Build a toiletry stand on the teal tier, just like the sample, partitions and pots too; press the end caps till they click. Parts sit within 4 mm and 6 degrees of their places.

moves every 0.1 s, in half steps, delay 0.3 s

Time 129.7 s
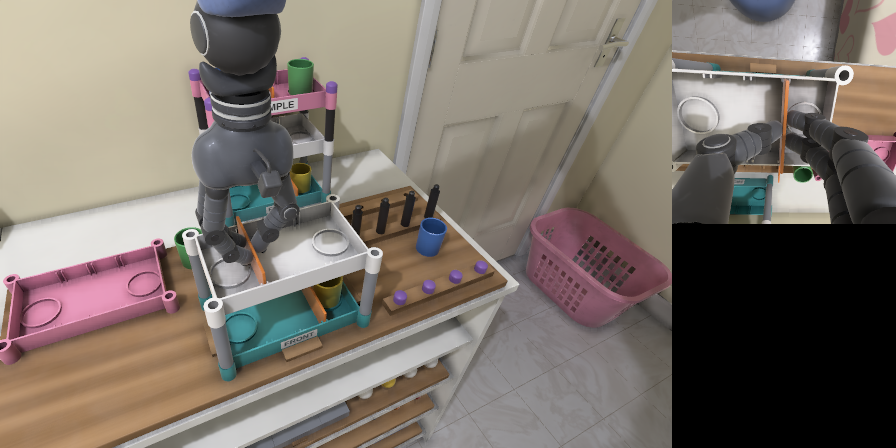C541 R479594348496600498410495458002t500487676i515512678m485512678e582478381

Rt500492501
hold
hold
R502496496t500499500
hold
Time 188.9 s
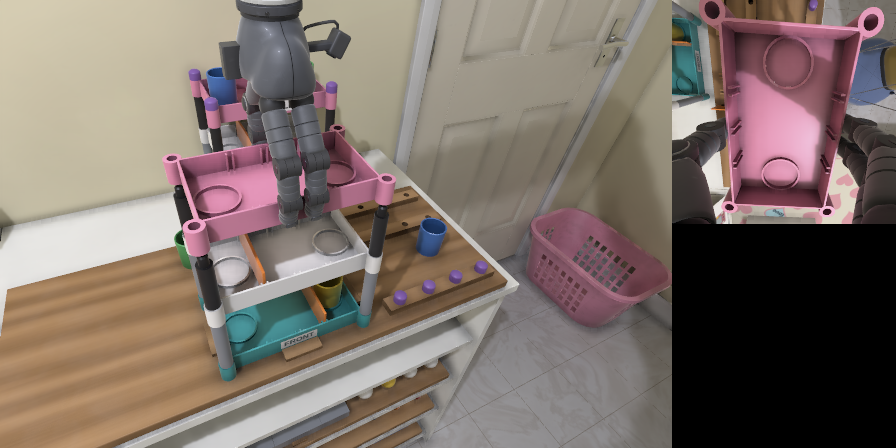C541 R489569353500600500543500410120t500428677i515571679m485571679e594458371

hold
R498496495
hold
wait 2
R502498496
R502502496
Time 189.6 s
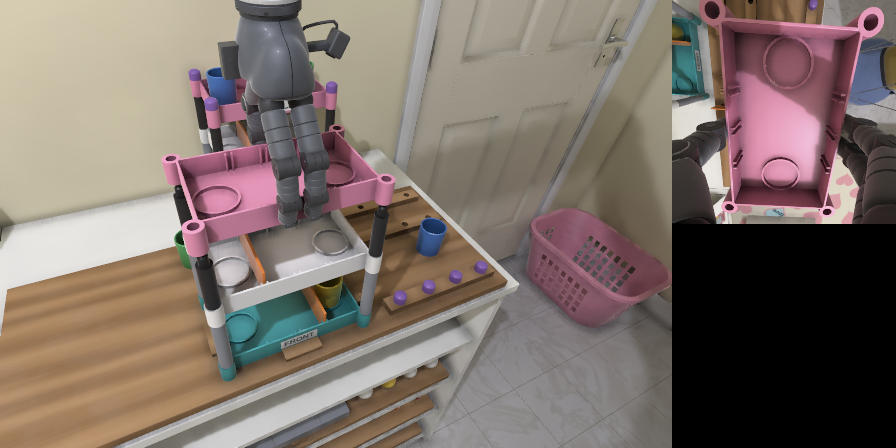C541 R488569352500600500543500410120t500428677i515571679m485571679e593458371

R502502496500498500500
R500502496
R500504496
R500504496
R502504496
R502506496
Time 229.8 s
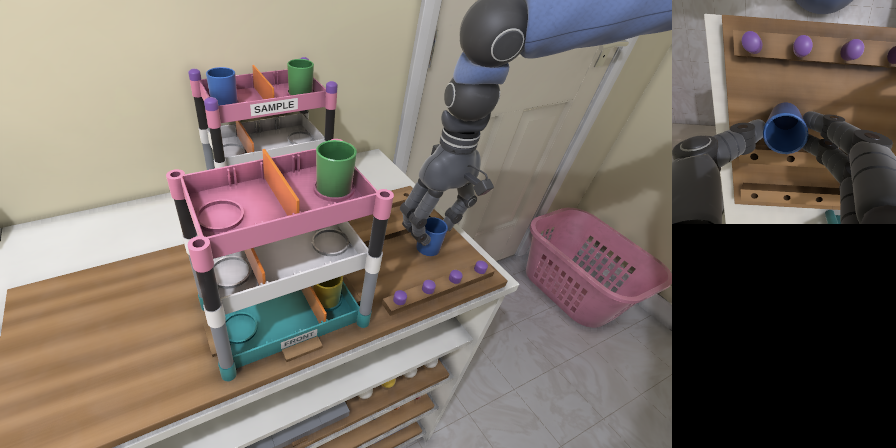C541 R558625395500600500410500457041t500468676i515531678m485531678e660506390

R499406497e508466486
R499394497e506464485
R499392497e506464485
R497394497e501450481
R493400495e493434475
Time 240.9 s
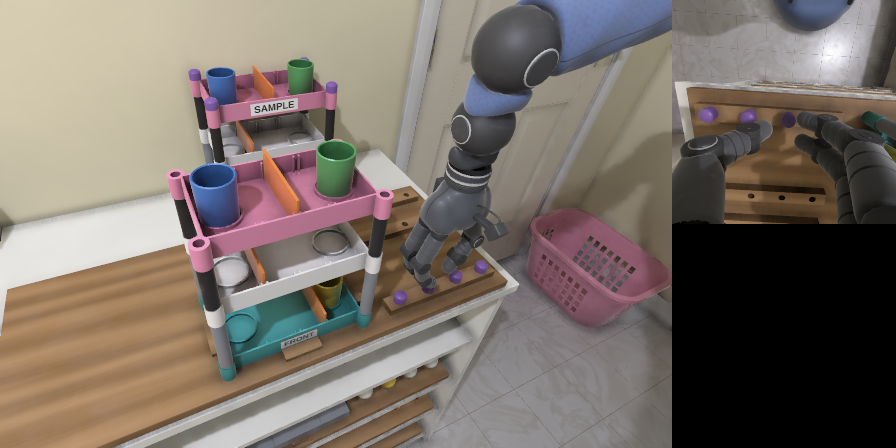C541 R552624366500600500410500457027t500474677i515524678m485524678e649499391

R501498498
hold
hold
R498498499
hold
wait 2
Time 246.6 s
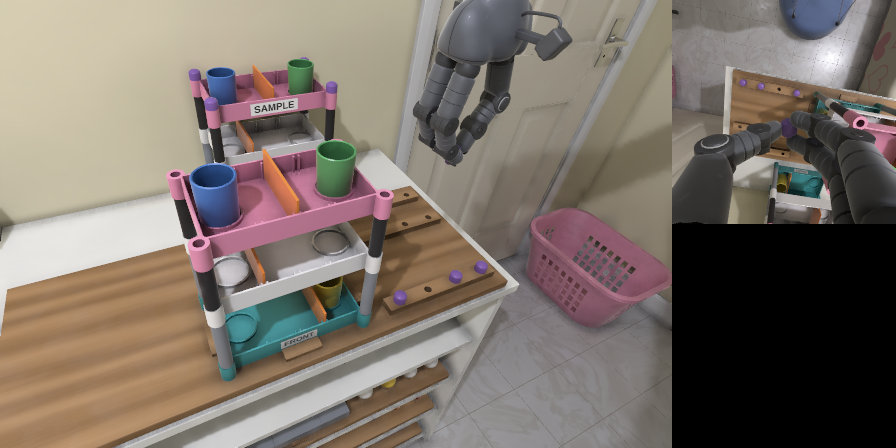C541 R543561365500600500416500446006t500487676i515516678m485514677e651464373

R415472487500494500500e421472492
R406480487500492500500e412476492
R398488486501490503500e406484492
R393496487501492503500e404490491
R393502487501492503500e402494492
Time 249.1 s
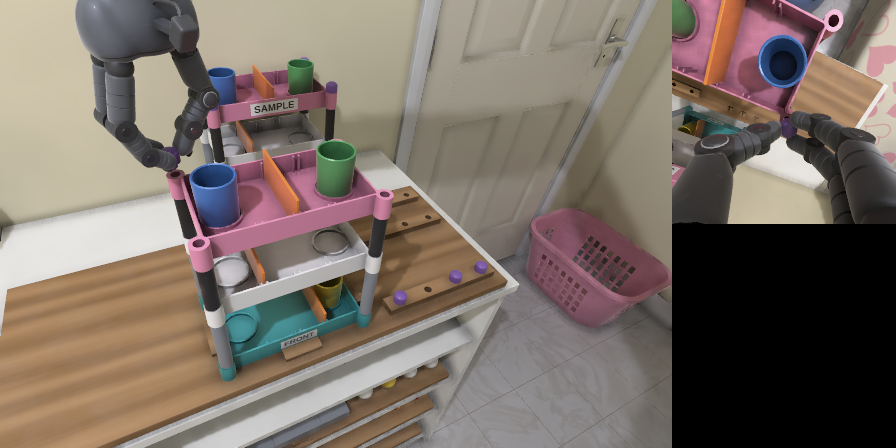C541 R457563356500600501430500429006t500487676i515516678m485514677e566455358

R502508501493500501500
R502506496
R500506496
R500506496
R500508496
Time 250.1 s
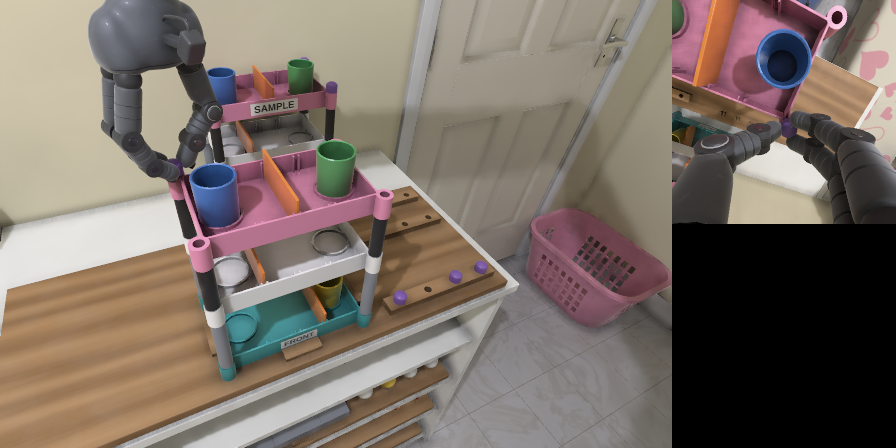C541 R457567357499600495430495429006t500487676i515516677m485514677e567458362

hold
R499504497
R499508497
R502512496
R502516496
R499520497
R499522497t500525486i500479491
hold
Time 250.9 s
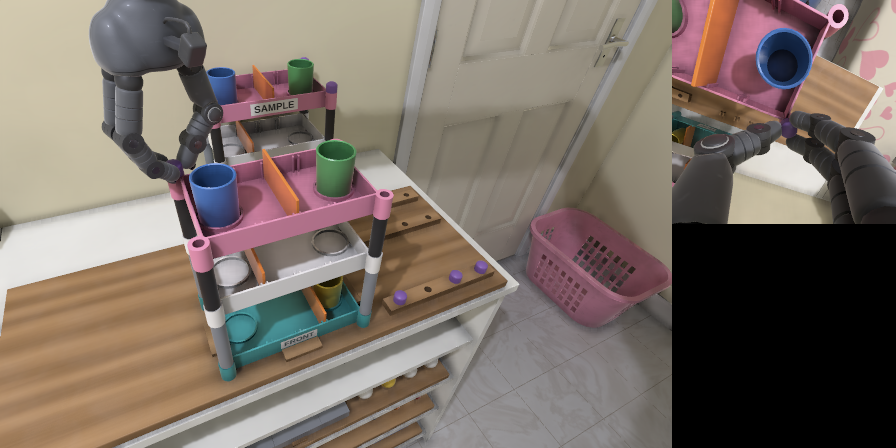C541 R457568357499600495430495429006t500487676i515516677m485514677e567459363

hold
hold
R502514496
R502506496
R502500496
R500494496
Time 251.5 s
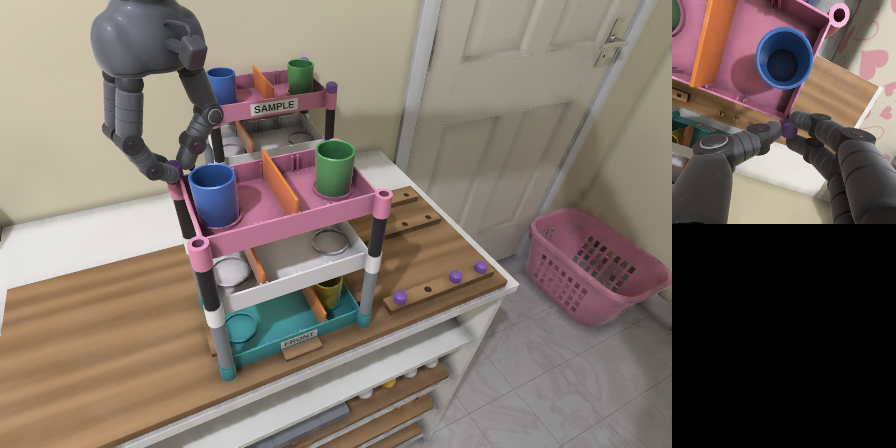C541 R457568357498600494430495429005t500487675i515516677m485513677e567460363

Re498496495
hold
R502494496
hold
hold
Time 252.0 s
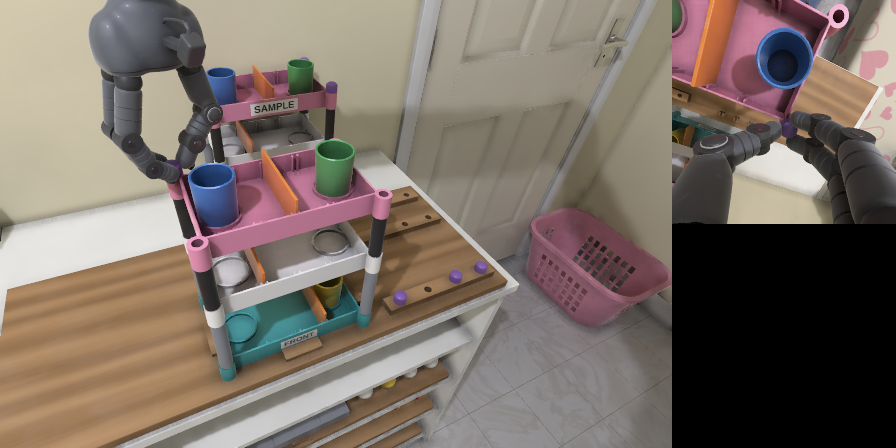C541 R457568357499600494430495429006t500487675i515516677m485514677e567459362

R502498496t500519491i500484494m500486494
Rt500507497i500494498m500495498
Rt500499500i500501500m500501500
R499494497t500498500i500502500m500502500
R500476496t500497500i500503500m500503500
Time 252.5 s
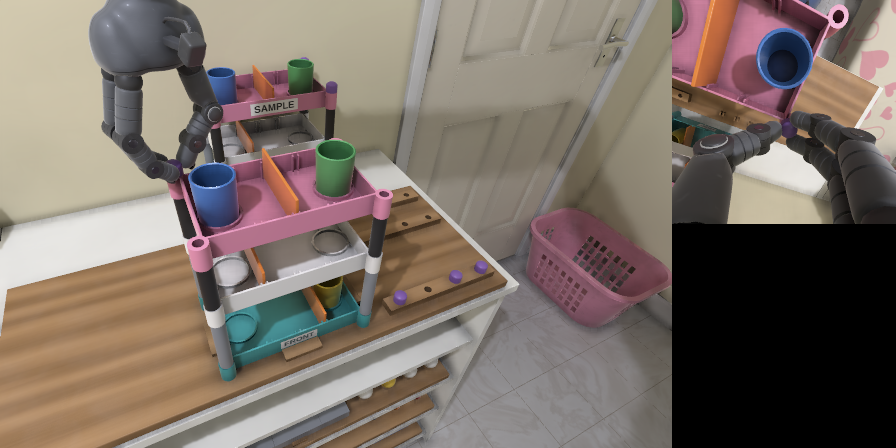C541 R457568357499600495430495429006t500487675i515516677m485514677e567458362

R500456496t500496500i500504500m500504500
R500444496t500492500i500506500m500508500
R502444496t500492501i500504500m500507501
R512456498i500503500e509482489
R522466500e519484495
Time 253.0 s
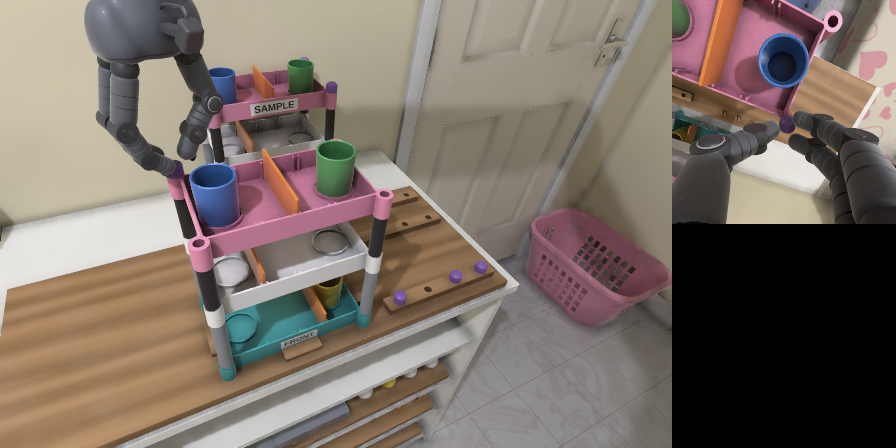C541 R457563357499600495430495429013t500483675i515520678m485517677e568456361

R542478504500502500500e536490506
R560484505t500499500e551494517
R577488508500504500500e568496524
R589492509501506498500
R599494510501506498500
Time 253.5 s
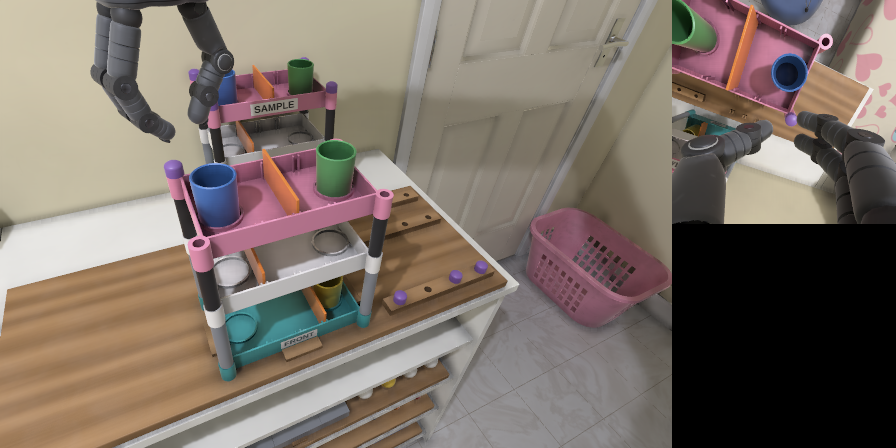C541 R460553357499600495430495429026t500475676i515524678m485524678e574451358

R603498512501506498500
R603500512501508498500e594506523
R603502512501508498500e595506517
R606502511501508498500
R606502511502508496500
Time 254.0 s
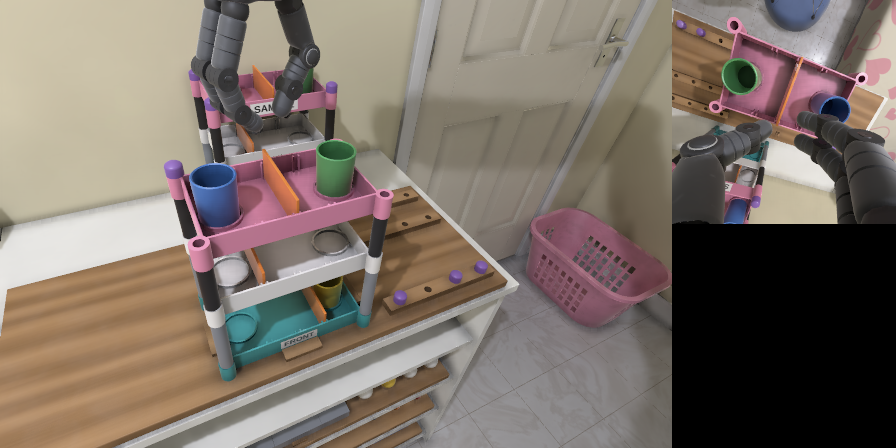C541 R487551361498600495426495433027t500474676i515524678m485524678e599450366

R605504513502508496500
R603506512501508498500e596522509
R603510512501508498500
R602512509502508496500
R599522510502508496500
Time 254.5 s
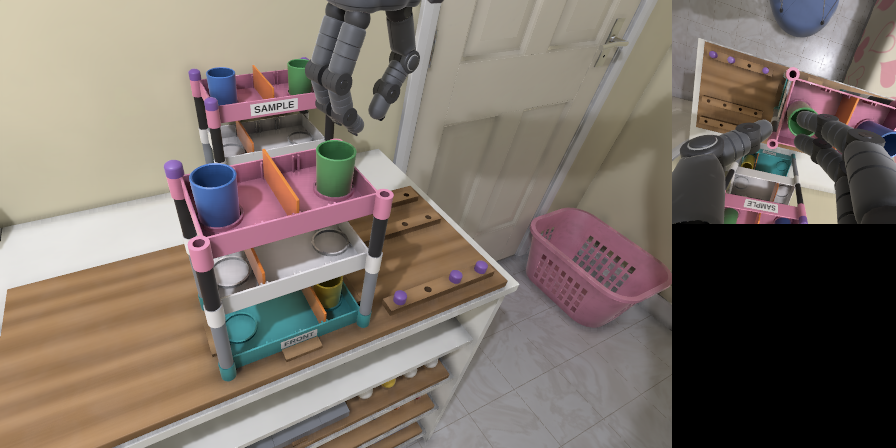C541 R513552365498600497421497438027t500474676i515525678m485524678e627454370

R594530513502508496500e588546508
R587538510501508498500e582548505
R579544508503508499500
R567552506503508497500
R557558504502506496500
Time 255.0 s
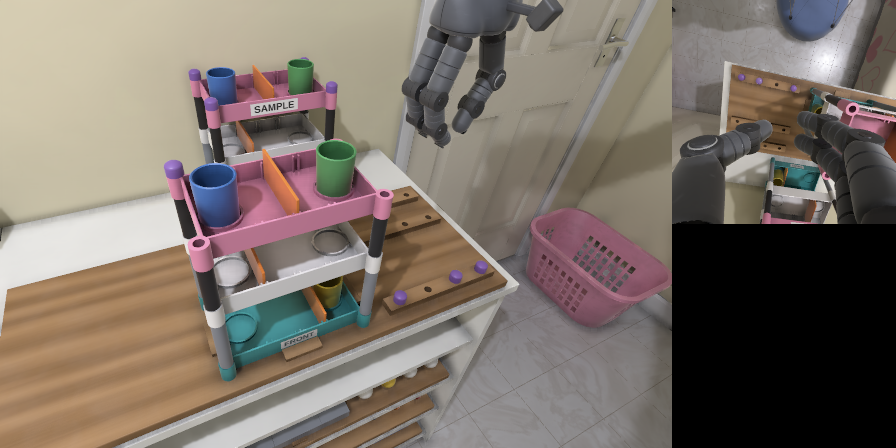C541 R542558369498600498417497445027t500474676i515525678m485524678e654464372

R544566503501506498500e538556513
R532572502501506498500e531552515
R522580500503506499500e517550518
R512586498503506499500e506548522
R506594496502506501500e498546521
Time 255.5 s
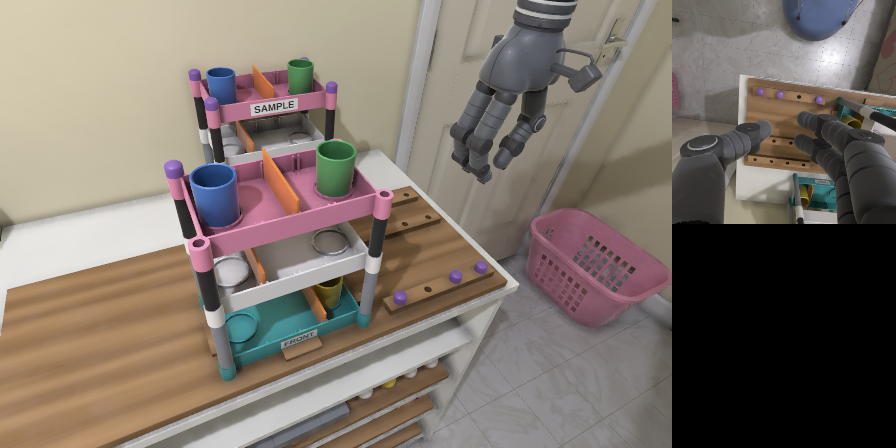C541 R562575372499600499413499451027t500474676i515525678m485524678e670479375

R502600496502506501500e493546523
R502598496e493548523
R501592498
R501580498e499562523
R502566496e498564521
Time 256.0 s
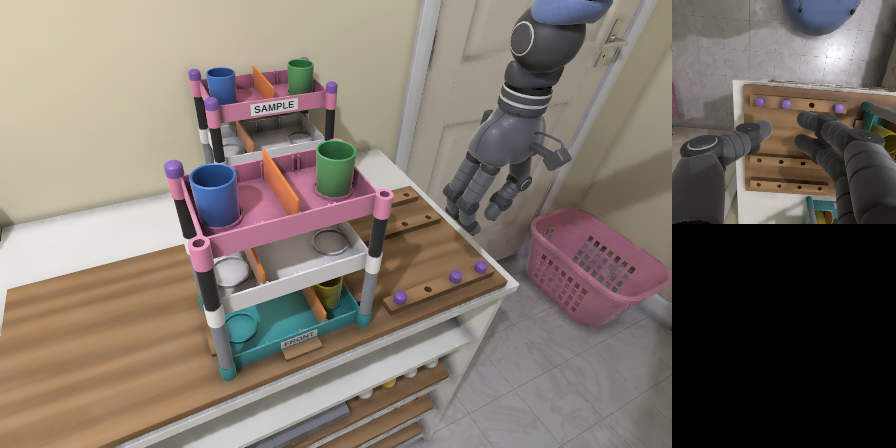C541 R565601372500600500410500456027t500474676i515525678m485524678e669490381

R500550496
R499534497e503536510
R499516497e507528505
hold
R502496496500502500500
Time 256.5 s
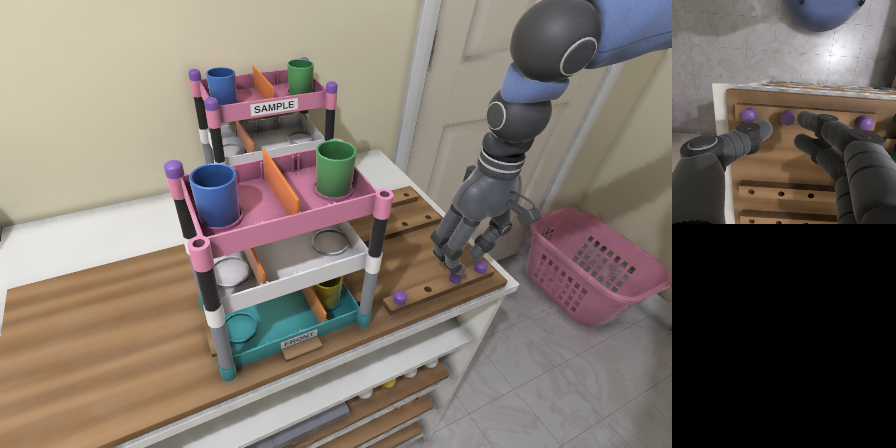C541 R565622372500600500410500457027t500474676i515525678m485524678e666503387

hold
R499498497
R499500497
R500510496
R500522496e508530507
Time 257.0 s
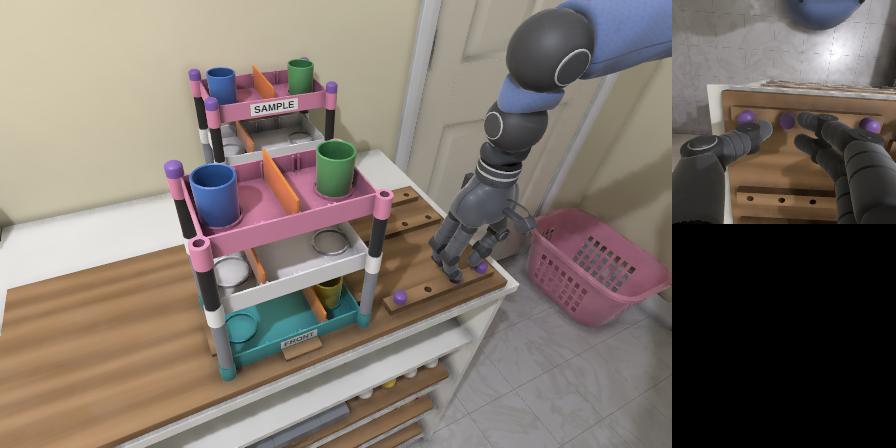C541 R566625372500600500409500458027t500474676i515525678m485524678e666505387

R502524496e508538507
R501520498e504532506
R499510497
hold
hold
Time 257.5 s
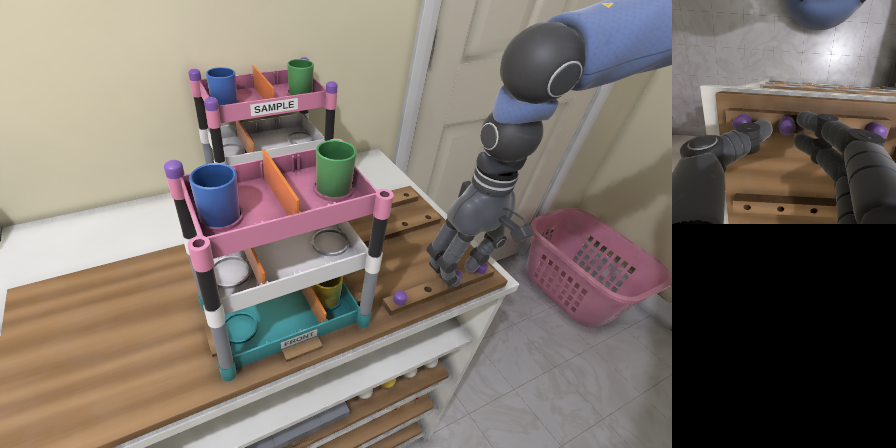C541 R566629372500600500409500458027t500474676i515525678m485524678e665509389

Rm500501500
Rt500504500i500496500m500496500
Ri500495500m500495500
Rt500504500
Rt500504500i500495500m500495500
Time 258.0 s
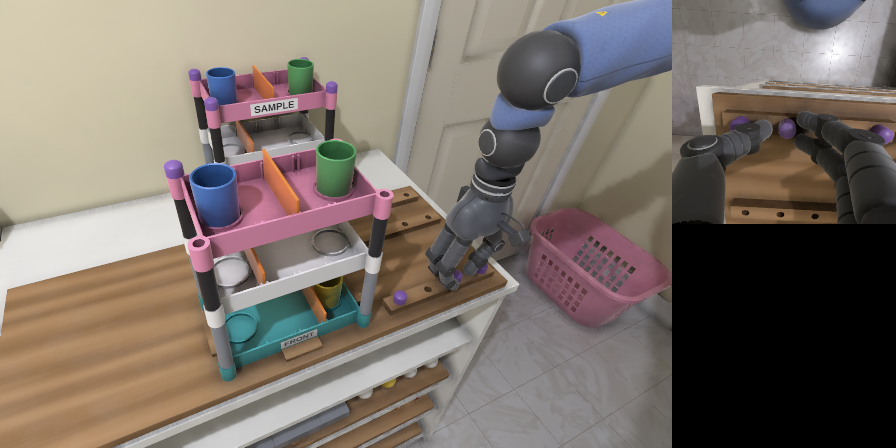C541 R565631372500600500409500458027t500474676i515524678m485524678e665511389

Rt500504500i500495500m500495500
Rt500504500i500495500m500495500
Rt500504500i500495500m500495500
Rt500499500i500495500m500500499
Rt500504498i500497498m500496498
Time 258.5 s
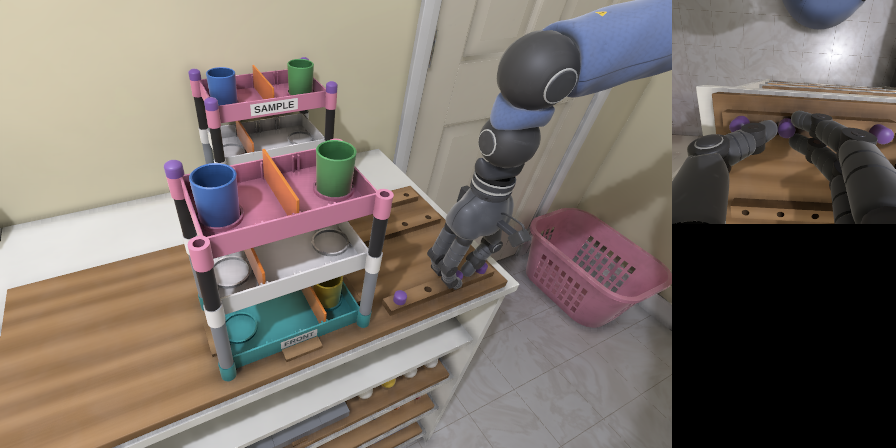C541 R565631372500600500409500458014t500481676i515517678m485517678e665511389

Rt500515493i500489495m500488495
Rt500521491i500486494m500484494
Rt500519492i500487495
R501494498
R501478498m500484494
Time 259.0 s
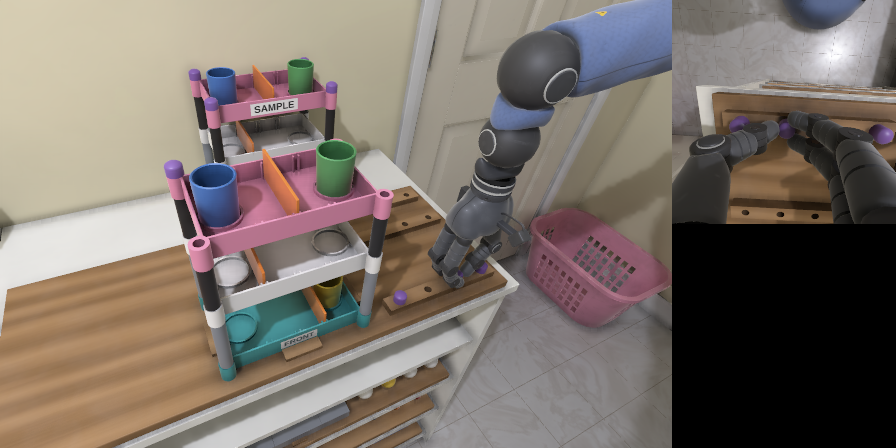C541 R565631372500600500409500458008t500484675i515513677m485515677e665511389

R500464496
R495462487t500516493
R488466478
R479466466
R474464453e471470503
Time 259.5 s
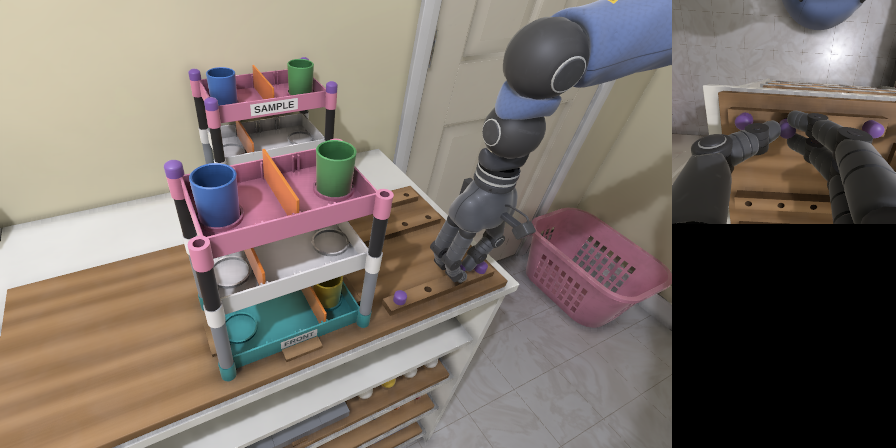C541 R565626372500600500409500458007t500485675i515513677m485515678e666510389

R468458441500502500500e461460501
R463452431500504500500e450456501
R458448424500508500500t500519491i500485494m500482493e441452502
R455446421498508499500t500522489i500483492m500480491e435450499
R453446420498508499500t500524488i500481492m500478490e432448496
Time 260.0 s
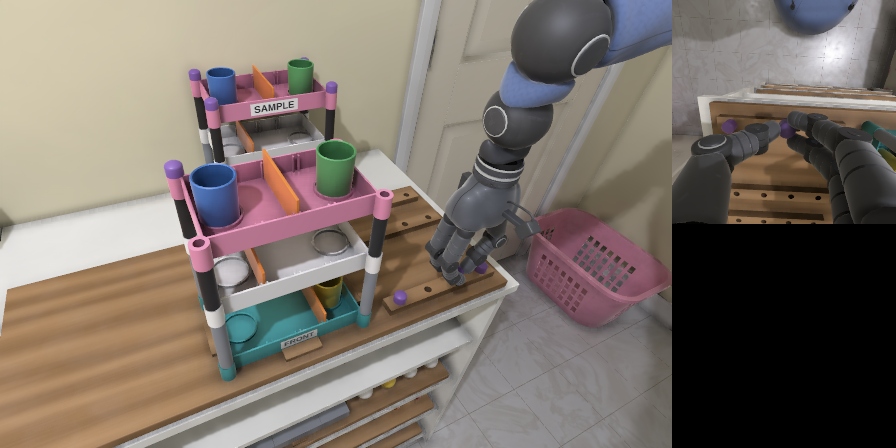C541 R559617362500600500409500458007t500485675i515513677m485515678e658502389

R452446422497510501500e434446488
R447446424499510502500e431442485
R443444429499510502500e430444482
R437442437498510499500e430448480
R433442447498510499500e435454480
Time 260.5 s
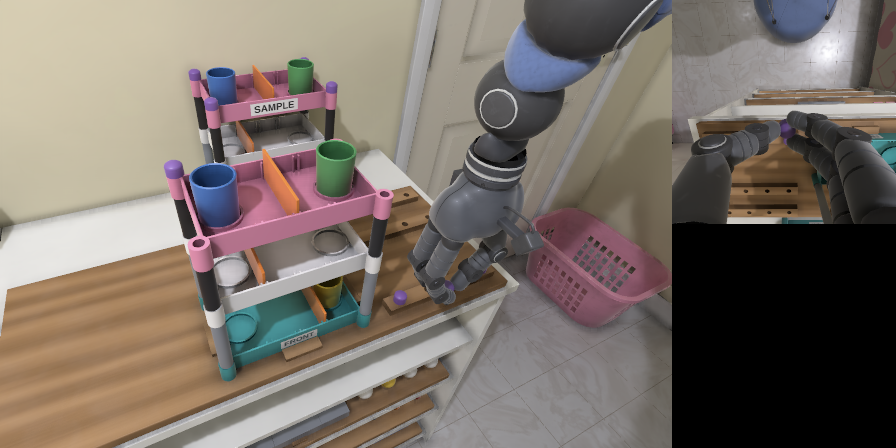C541 R546602339500600501406500466006t500485675i515512677m485514678e637485388

R429442456497510501500e441458476
R425442463497510501500e443460475
R421442470499510502500e443466475
R418444479500508500500e443470475
R414444489500508500500t500522489i500484492m500480491e443472475
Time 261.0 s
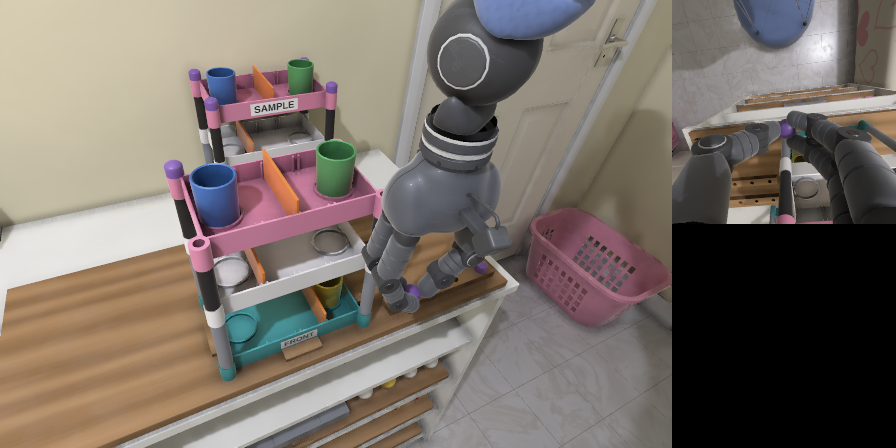C541 R527586324500600501403501475006t500485675i515512677m485514678e615468380

R411444496499510502500t500520491i500486494m500482492e448474474
R410444502499510502500t500518492i500487494m500483493e450476473
R413446507500508500500t500520490i500485493m500481491e449480472
R412450509502508501500t500523488i500483492m500479490e445482471
R413454507501508503500t500524488i500482492m500478490e448466457
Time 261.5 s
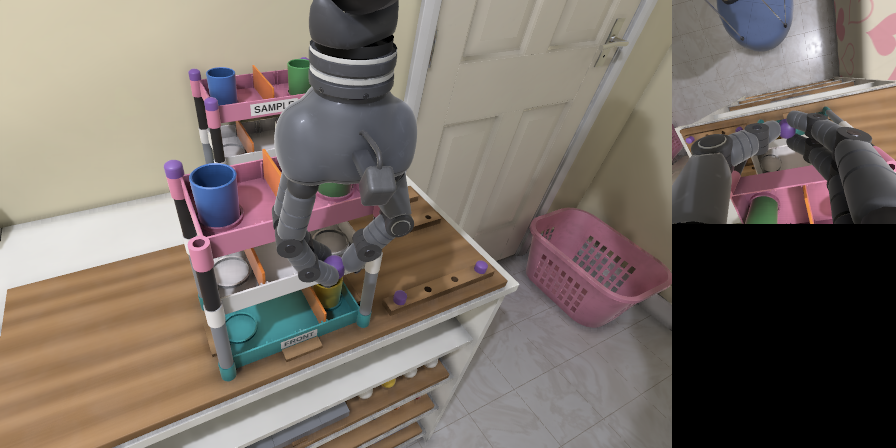C541 R504571321501600500401501484006t500485675i515512677m485514678e598458372

R422460505501506503500e457454448
R431464504e459468457
R444474505502502501500e462490476
R455488503e467502486
R471506501t500519491i500486494m500482492e475508498
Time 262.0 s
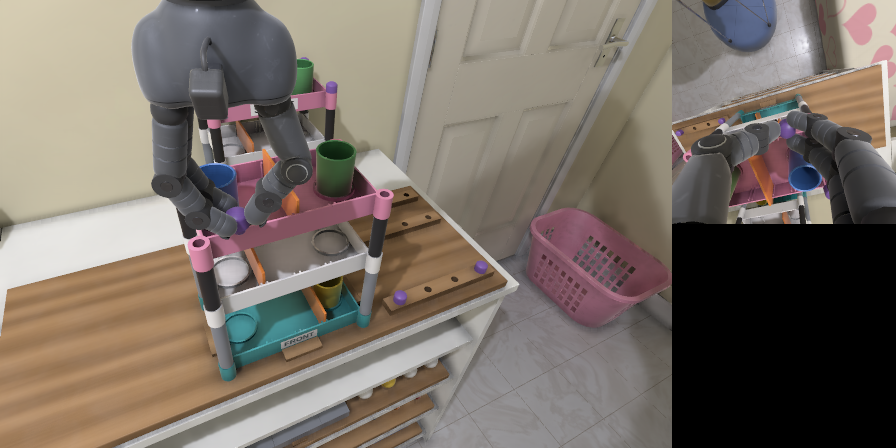C541 R481559324501600500400501491006t500485675i515512677m485514678e583448360

R487520499t500516493i500488495m500484493e484514508
R494528498e490518513
R500530496e492518514
R500518496
hold
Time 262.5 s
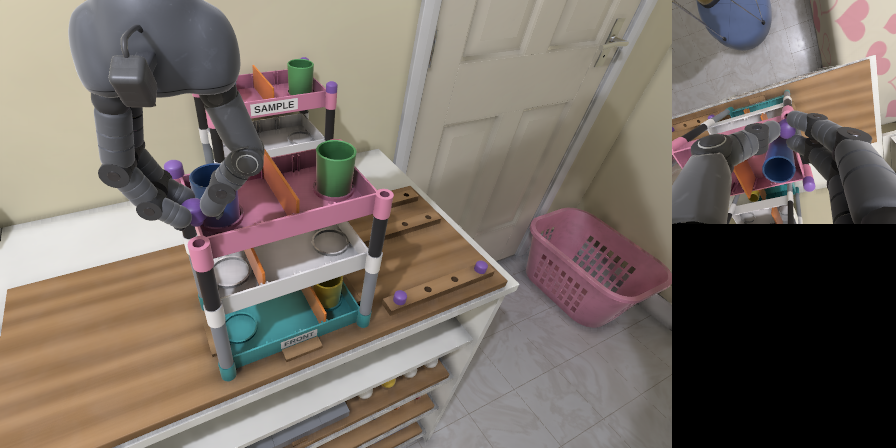C541 R472560325501600500400501491006t500485675i515512677m485514678e575448356

hold
hold
hold
R501498498499500502500
R499502497495500502500
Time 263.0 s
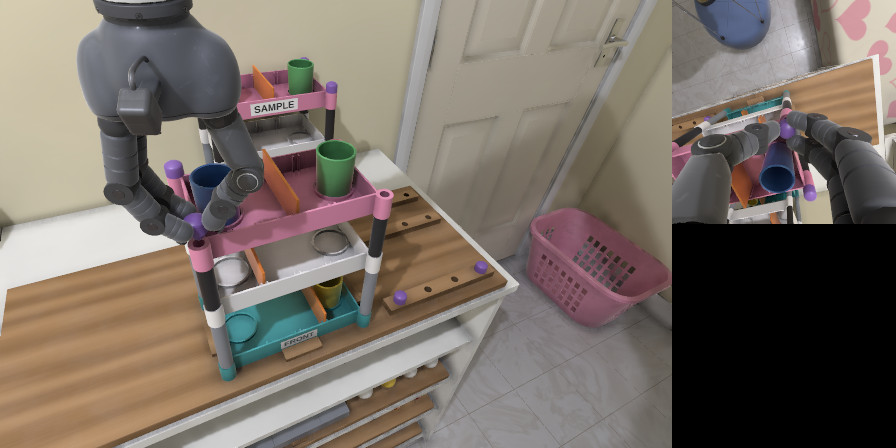C541 R472563325501600500400501491006t500484676i515512677m485514678e573450357

R499504497491500501500
R498506499
R499508497497500501500
R500508496
R502508496
